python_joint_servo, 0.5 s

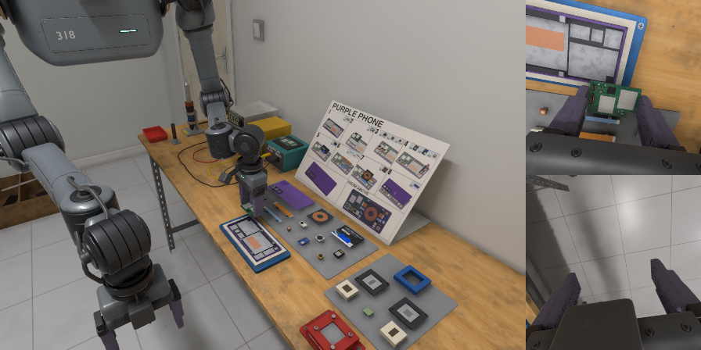R joints 33 -8 -12 57 -1 -91 15, 599 -102 99, 0 0 -100, 0 -100 0, 94. L joints -11 12 -20 107 65 -98 49, 328 258 54, -1 1 -100, -100 -2 1, 61. Torso joints 517. Base. Camera 973 -103 603, -73 45 -52, 53 85 -1
right.servo_j([0.577, -0.139, -0.210, 0.988, -0.009, -1.580, 0.260])
right.gripper.move(0.094)
left.servo_j([-0.186, 0.213, -0.343, 1.874, 1.128, -1.715, 0.849])
left.gripper.move(0.061)
torso.move(0.517)
base.move(0.000, 0.000, 0.000)

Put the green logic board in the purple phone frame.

right.servo_j([0.577, -0.139, -0.209, 0.988, -0.009, -1.580, 0.260])
left.servo_j([-0.086, 0.096, -0.351, 1.715, 1.115, -1.636, 0.830])
left.gripper.move(0.058)
